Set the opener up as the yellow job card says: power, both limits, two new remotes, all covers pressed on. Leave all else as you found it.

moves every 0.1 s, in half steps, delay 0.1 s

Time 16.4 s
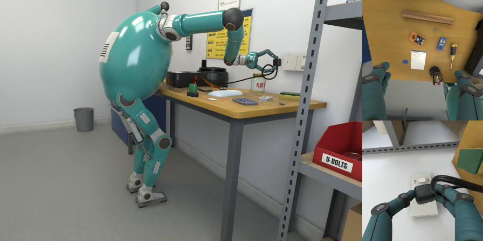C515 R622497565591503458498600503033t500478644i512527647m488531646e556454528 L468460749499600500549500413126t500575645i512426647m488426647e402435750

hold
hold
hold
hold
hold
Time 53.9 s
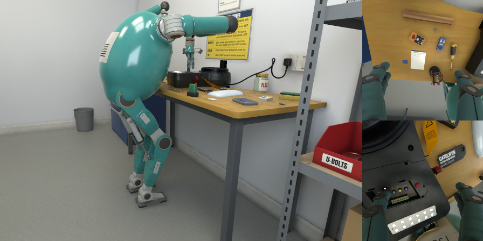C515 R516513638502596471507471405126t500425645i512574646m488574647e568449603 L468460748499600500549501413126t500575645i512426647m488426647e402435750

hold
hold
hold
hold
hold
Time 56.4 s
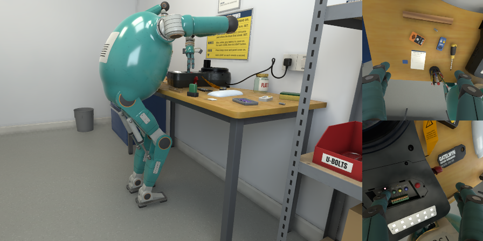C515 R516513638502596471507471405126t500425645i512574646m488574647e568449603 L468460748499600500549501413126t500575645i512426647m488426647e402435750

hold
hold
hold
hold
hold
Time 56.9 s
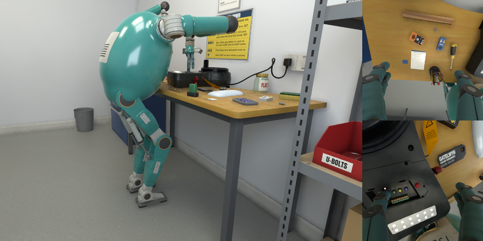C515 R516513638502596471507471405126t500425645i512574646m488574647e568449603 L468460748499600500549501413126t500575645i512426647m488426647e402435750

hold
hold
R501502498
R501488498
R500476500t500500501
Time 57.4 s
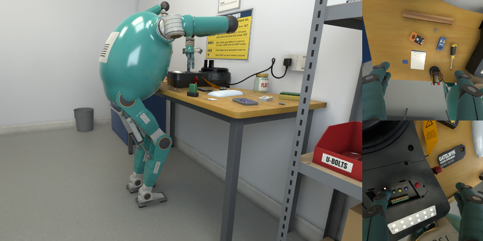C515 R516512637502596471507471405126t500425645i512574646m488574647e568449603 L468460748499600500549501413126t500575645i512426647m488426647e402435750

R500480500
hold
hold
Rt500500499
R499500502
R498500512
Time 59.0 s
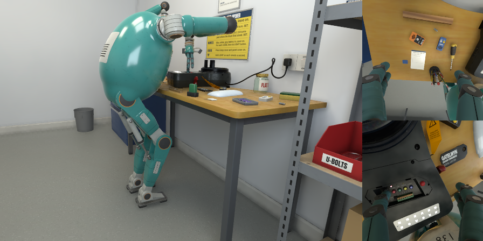C515 R515512641502595470507470405126t500425646i512574646m488574647e567449606 L468460748499600500549501413126t500575645i512426647m488426647e402435750

hold
hold
hold
R500480500501508498500
R500458500505520496500t500505500i500495501m500496500e497460489
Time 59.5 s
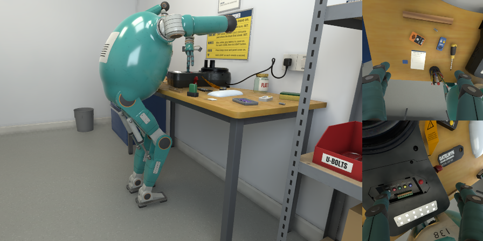C515 R515510641502595470507470405126t500425646i512574646m488574647e567448606 L468460748499600500549501413126t500575645i512426647m488426647e402435750

R499444497509538491500t500512500i500487501m500488500
R499442497514554487500i500488500
R501440498517564486500t500509499i500490499m500490499
R501440498517566491500t500507499i500491499m500489499
R504444497516566493500t500506500i500489500m500489500e495448451
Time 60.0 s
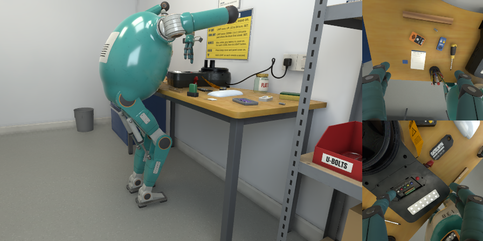C515 R515494640500598481461482410105t500438646i512560647m488560647e567433596 L468460748499600500549501413126t500575645i512426647m488426647e402435750

R508448498515566494500t500506500i500488500m500488500
R515454497516568495500t500507500i500488500m500487500
R521460496515568497500t500508500i500488500m500488500
R528466495513568501500t500508500i500488500m500488500
R533474493514568503500t500508500i500488500m500488500e492482432
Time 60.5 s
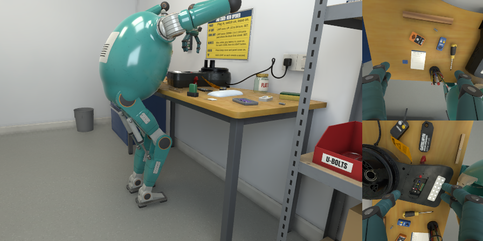C515 R519481640497600497414496449077t500448646i512543647m488542646e566424580 L468460748499600500549501413126t500575645i512426647m488426647e402435750

R541480493514566503500t500509500i500488500m500488500
R546486491513566505500t500509500i500488500m500488500
R552492490513566510500t500509500i500495500m500495500
R558496491513566510500t500511500i500495500m500495500
R560500490512566511500t500512500i500497500
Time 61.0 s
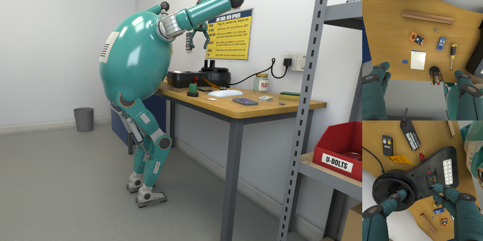C515 R529477638494599511400494504052t500459646i512529647m488528647e564424564 L468460748499600500549501413126t500575645i512426647m488426647e402435750

R560502490513566514500i500499500m500499500e485512432
R559500489512566516500t500510497i500490498m500491498e482510437
R559500489511564518500t500504500i500499500m500499500e483512445
R560502490512564520500t500510497i500493498m500493498e483514449
R560502490511564522500t500500501i500503501m500503501
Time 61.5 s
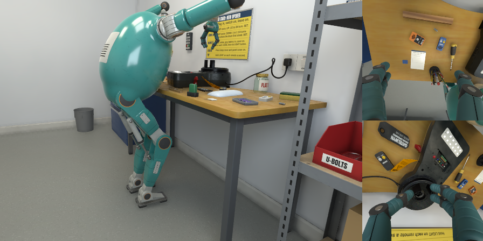C515 R547477636492596528427475564031t500474645i512522646m488522646e560428544 L468460748499600500549501413126t500575645i512426647m488426647e402435750

R556504490510562524500
R553506491511562525500
R549512491510562526500
R543516492510560531500
R538522494509558533500
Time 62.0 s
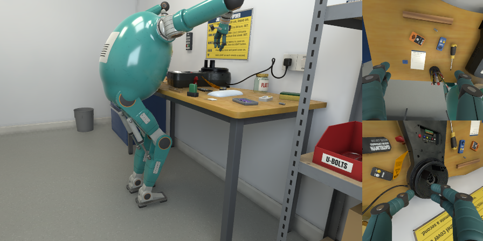C515 R561478634490591541477458588033t500474645i512525647m488524647e556432536 L468460748499600500549501413126t500575645i512426647m488426647e402435750

R536526493509560533500
R529532493508558534500
R524536495509556537500
R520540497509554537500
R515546497508554539500
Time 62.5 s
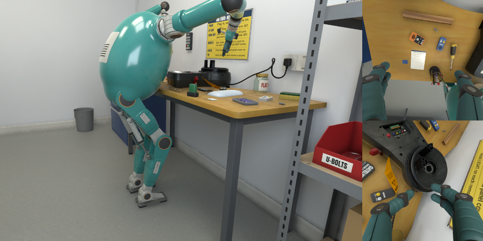C515 R570486633488583554540454579033t500474645i512525647m488525647e553436530 L468460748499600500549501413126t500575645i512426647m488426647e402435750

R509552496508554543500e490504485
R506556497508552543500e494508490
R504558497509550546500e498514492
R501562498508548548500
R501566498506542542500
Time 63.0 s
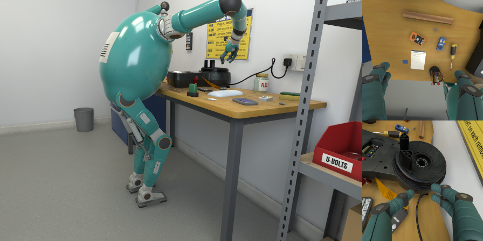C515 R572500633486573567587477544033t500474645i512525647m488525647e552439527 L468460748499600500549501413126t500575645i512426647m488426647e402435750

R499574497504534534500
R500572500503520520500
R500560500
R500534500
R500512500
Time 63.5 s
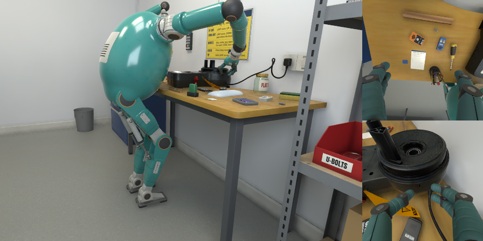C515 R572518632486567573598500519033t500474645i512525647m488525647e555445528 L468460748499600500549501413126t500575645i512426647m488426647e402435750

hold
hold
R497506505
R496512511
R496516516
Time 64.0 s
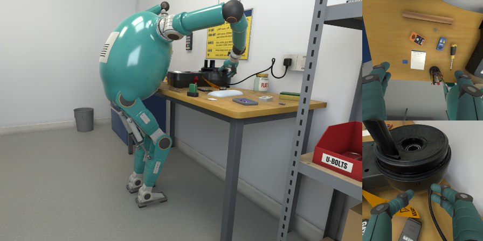C515 R572521633486567573598500520033t500474645i512525647m488525647e555446529 L468460748499600500549501413126t500575645i512426647m488426647e402435750

R497514517
R497510517500498500500
R497506521500496500500
R496506528500496500500
R495504534500496500500
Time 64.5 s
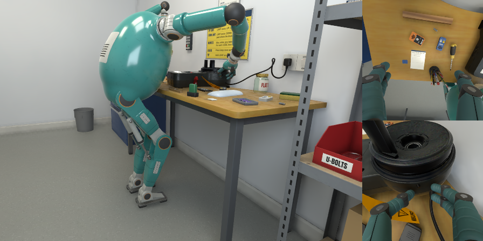C515 R571523636483567572597500523032t500475644i512525647m488525647e558448532 L468460748499600500549501413126t500575645i512426647m488426647e402435750

R495504538502496501500t500498502
R494504543503498499500t500497502e521502532
R492504543501498498500e520498534
R492504543501496498500t500495503e517508530
R492504543500496500500e517510528
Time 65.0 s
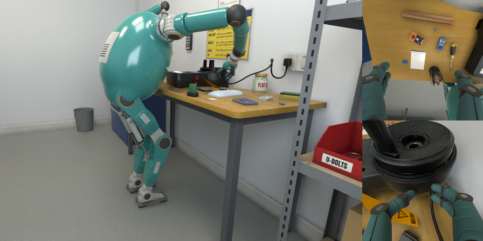C515 R571523642479567571596500528031t500477644i512525647m488525647e562449538 L468460748499600500549501413126t500575645i512426647m488426647e402435750

R493504542500496500500t500494504e517506530
R492504535t500493504
hold
Rt500492503
R492504518503502499500t500491503
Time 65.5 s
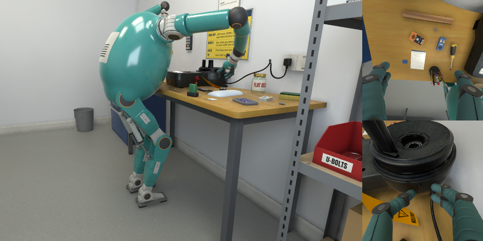C515 R571523645477567570595501531031t500476646i512525647m488525647e564450541 L468460748499600500549501413126t500575645i512426647m488426647e402435751

hold
Rt500491502
Rt500491502
Rt500491502
hold
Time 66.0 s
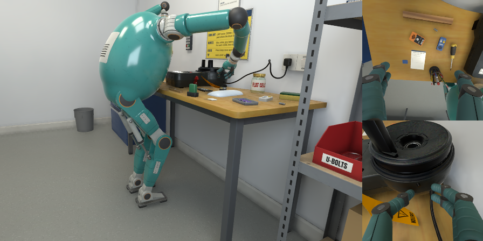C515 R571523646477567571595500531033t500474646i512525647m488525647e564450541 L468460748499600500549501413126t500575645i512426647m488426647e402435751

R492502507t500491501
hold
hold
Rt500497500
Rt500499500
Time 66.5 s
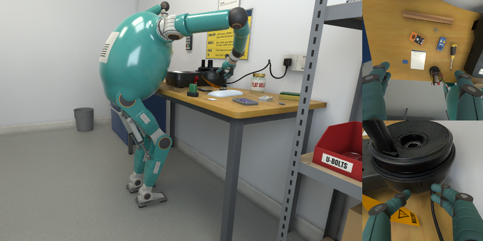C515 R570523647477567571595500531040t500468647i512525647m488525647e564450541 L468460748499600500549501413126t500575645i512426647m488426647e402435751

Rt500501500
Rt500502500
Rt500503500
R501488494t500504499
R507468479t500505499
R513450461497492489500
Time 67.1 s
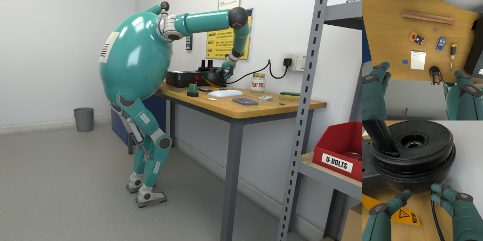C515 R570522646477567571595500530037t500471646i512525647m488525647e563449539 L468460748499600500549501413126t500575645i512426647m488426647e402435750

R518440448495476472500t500501500i500501500m500502500
R517432445493464459500t500492500i500510500m500510500
R516428451490456456500t500483500i500518500m500518500
R512422466488452456500t500476500i500524500m500525500
R506416485488452459500t500481500i500519500e494470503
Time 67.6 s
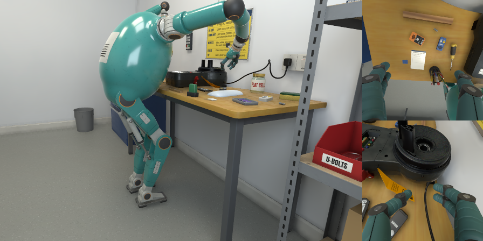C515 R575504632481577560579475557057t500462646i512536647m488536647e555440531 L468460748499600500549501413126t500575645i512426647m488426647e402435750

R503412495488450459500i500512499e499468511
R504414497487448461500e506472522
R511426492487448465500e508476523
R521440482486448467500
R535456469485446469500
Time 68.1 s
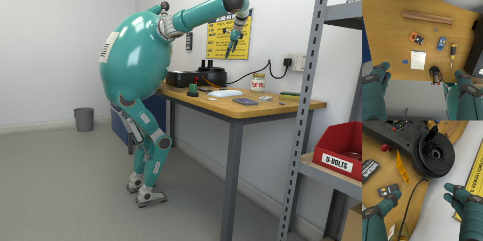C515 R576484630486588545536462585087t500447646i512552646m488551647e556434534 L468460748499600500549501413126t500575645i512426647m488426647e402435750

R548472460483444472500
R557484452484442475500
R564494444484442475500
R566500439483440477500
R565500440481440480500
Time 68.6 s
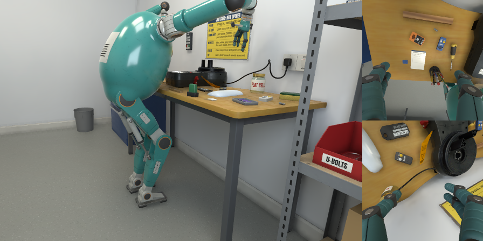C515 R590477618492596526478473594087t500447646i512552646m488552647e558432538 L468460748499600500549501413126t500575645i512426647m488426647e402435750

R567500441480440482500e508494518
R567502441479440484500
R561510445480444487500
R552528451482450492500
R536542468487466495500
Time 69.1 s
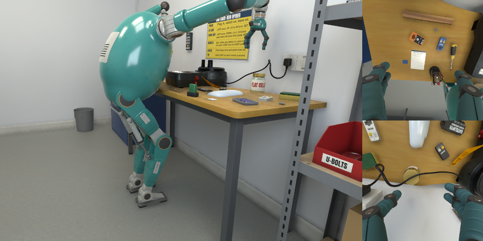C515 R609478600499600504425496567087t500447646i512552646m488552647e561433543 L468460748499600500549501413126t500575645i512426647m488426647e402435750

R517554486
R503542499
R499518502501500498500
hold
R500500500
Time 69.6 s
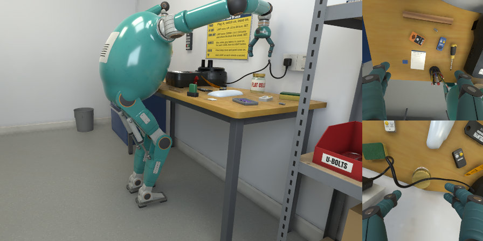C515 R613488597500600500419500558087t500447646i512552646m488552647e562436543 L468460748499600500549501413126t500575645i512426647m488426647e402435750

hold
R500500500500508500500
R500500500500518500500
R502500501500528500500
R502502501500534500500
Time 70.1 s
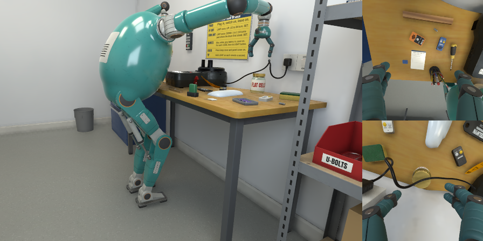C515 R613488597500600500424500565087t500447646i512552646m488552647e562436543 L468460748499600500549501413126t500575645i512426647m488426647e402435750

R503502499500536500500
R503502499500536500500
R503500499500536500500e497492501
R502502501500538500500
R502500501500538500500
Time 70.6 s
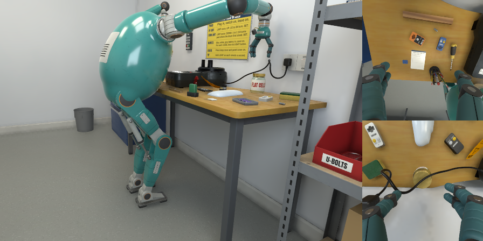C515 R614488597500600500451500587087t500447646i512552646m488552647e562435543 L468460748499600500549501413126t500575645i512426647m488426647e402435750

R503502499500536500500
R503502499500536500500
R503502499500536500500
R502502501500536500500
R502502501502536501500
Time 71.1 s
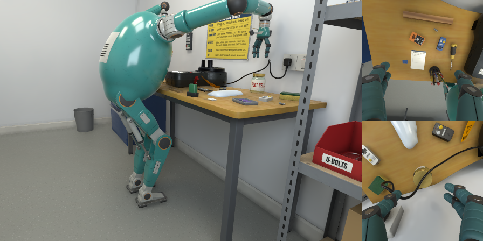C515 R614489597500600500481500598087t500447646i512552646m488552647e562435543 L468460748499600500549501413126t500575645i512426647m488426647e402435750

R501504498502536501500
R501508498500536500500
R500512500500536500500
R499514502500536500500e501496503
R500514500500536500500
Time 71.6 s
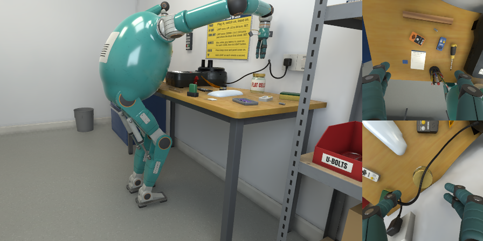C515 R614491597500600500519500598087t500447646i512552646m488552647e562436544 L468460748499600500549501413126t500575645i512426647m488426647e402435750

R500514500500536500500
R500516500500534500500
R500520500500532500500
R500534500500526500500
R501550498500516500500
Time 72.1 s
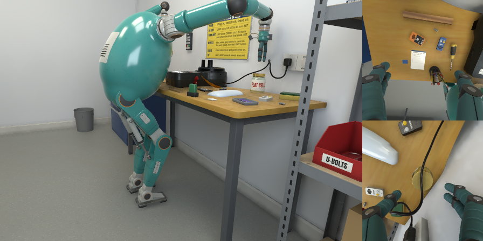C515 R614495597500600500546500589087t500447646i512552646m488552647e562436543 L468460748499600500549501413126t500575645i512426647m488426647e402435750

R500560500500508500500
R500562500
R500552500
R500538500
R500530500e501500503
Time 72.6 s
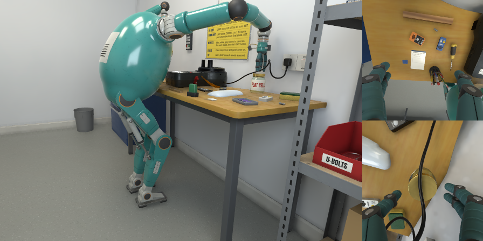C515 R614509597500600500554500584087t500447646i512552646m488552647e563441543 L468460748499600500549501413126t500575645i512426647m488426647e402435750

R498526499e502504501
R500516500e500502500
R500508500e502504501
hold
hold
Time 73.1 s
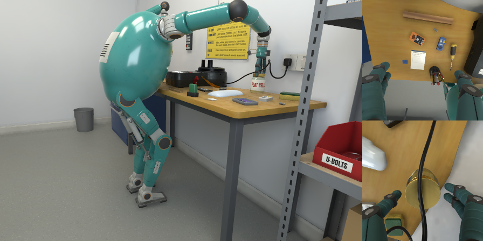C515 R614515597500600500554500584087t500447646i512552646m488552647e564442544 L468460748499600500549501413126t500575645i512426647m488426647e402435750

Rt500502500i500499500m500499500
Rt500510500i500490500m500491500
Rt500512500i500487500m500488500
Ri500487501m500488500
Rt500505499i500495500m500495500
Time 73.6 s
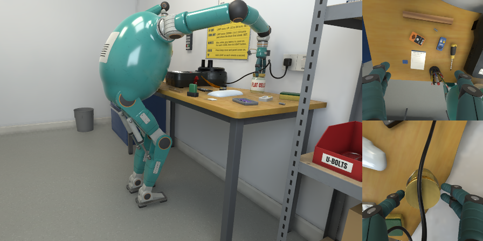C515 R614515597500600500554500584066t500458646i512541647m488542647e564442544 L468460748499600500549501413126t500575645i512426647m488426647e402435750

Rt500503500i500495500m500495500
Rt500493500i500499500m500499500
Rt500496500i500496500m500497500
Rt500501499i500494499m500494499
Rt500505499i500493499m500493499
Rt500508499i500491499m500491499
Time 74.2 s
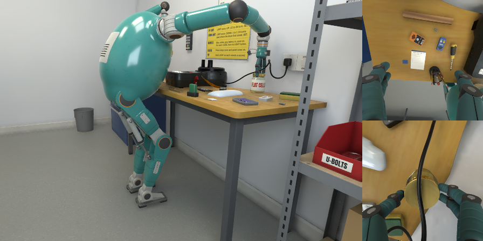C515 R614515597500600500554500584063t500456645i512537646m488537646e564442544 L468460748499600500549501413126t500575645i512426647m488426647e402435750

Rt500509499i500490499m500491499
hold
hold
R500500500500488500500
R500500500500476500500
R500500500500472500500
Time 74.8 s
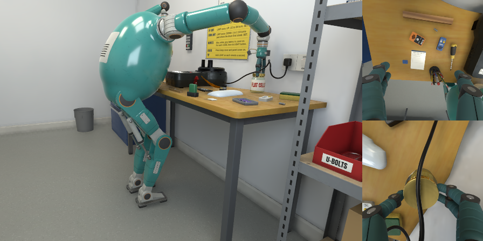C515 R614515597500600500548500587061t500457645i512535646m488535646e564443544 L468460748499600500549501413126t500575645i512426647m488426647e402435750

R500500500500472500500
R500500500500470500500
R500498500500470500500
R500498500500472500500
R500500500500472500500
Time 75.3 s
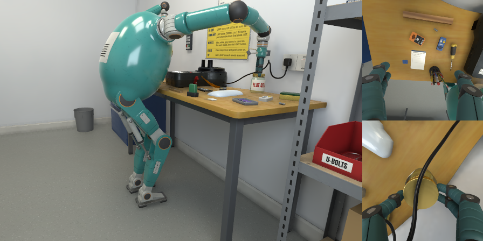C515 R614515597500600500523500597061t500457645i512535646m488535646e564443543 L468460748499600500549501413126t500575645i512426647m488426647e402435750

R501500498500472500500
R501498498500474500500
R500498500500484500500
R500500500500494500500t500507500i500494500m500495500
Rt500502500i500498500m500498500
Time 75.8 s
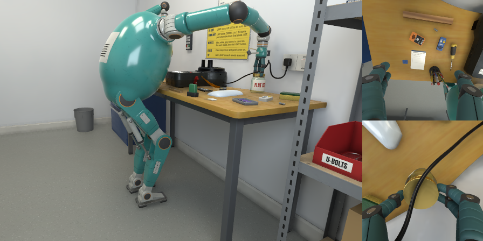C515 R614515597500600500503500600061t500457645i512535647m488535647e564444544 L468460748499600500549501413126t500575645i512426647m488426647e402435750

Rt500499500i500501500m500501500
Rt500497500i500502500m500502500
Rt500496500i500503500m500503500
Rt500495500i500504500m500504500
Rt500491500i500512500m500513500
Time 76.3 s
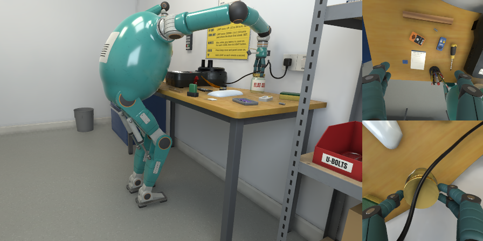C515 R615515597500600500503500600068t500453645i512539647m488538647e564444543 L468460748499600500549501413126t500575645i512426647m488426647e402435750

Rt500495500
Rt500498500
hold
hold
hold
R498476499
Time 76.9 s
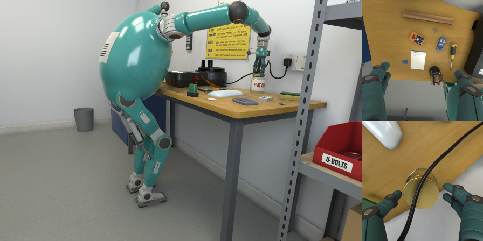C515 R614515597500600500503500600084t500448645i512549647m488550647e564444543 L468460748499600500549501413126t500575645i512426647m488426647e402435750

R498452499
R498436499e494474499
R499430497e492472498
R497428496e494476499
R497428494
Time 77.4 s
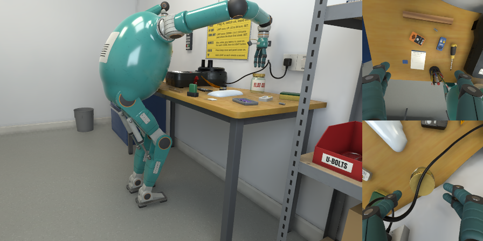C515 R614500597500600500503500600084t500448645i512549647m488550647e562439543 L468460748499600500549501413126t500575645i512426647m488426647e402435750

R492434482
R489438471
R486446467
R489458471
R494476483
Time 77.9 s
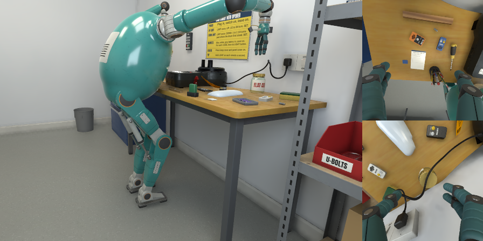C515 R611483590500600500503500600084t500448645i512550647m488550647e558434538 L468460748499600500549501413126t500575645i512426647m488426647e402435750

hold
hold
hold
hold
L510504499t500496500i500504500m500504500
L522510498500502500500t500488500i500512500m500512500
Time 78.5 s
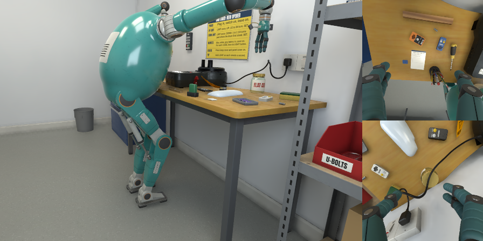C515 R611482589500600500503500600084t500448645i512550647m488550647e558434537 L468460748499600500549501413126t500575645i512426647m488426647e402435750

L534516501500504500500t500488500i500512500m500512500
L546520500500504500500t500490500i500511500m500511500
L553522500500504500500t500493500i500511500m500511500
L556524499500504500500t500494500i500511500m500511500
L558526498501506498500t500494500i500511500m500511500
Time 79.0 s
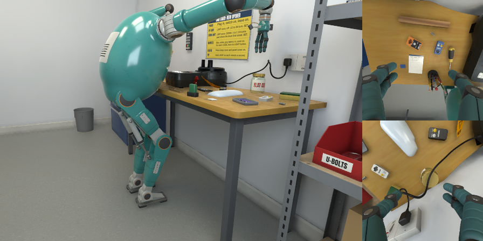C515 R611482589500600500503500600084t500448645i512550647m488550647e558434537 L478464748499600500547500412102t500561646i512442647m488442647e409432751

L558528498501506498500t500494499i500511499m500511499
L556530499500506500500t500493500i500511495m500511495
L554532498t500492500i500512490m500512490
L551536499501506498500t500491499i500513485m500513485
L547542499499506497500t500491495i500511488m500511488
